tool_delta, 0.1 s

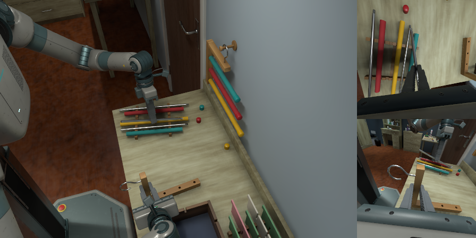R -163 916 522, -32 45 83, 93 0 36, 19. L -159 925 849, 7 97 -22, 38 -23 -89, 9. Base. Camera 1029, -4 74 67, 100 6 0

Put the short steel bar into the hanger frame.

R499500500500500500481 L489542489490486482491 B500500500
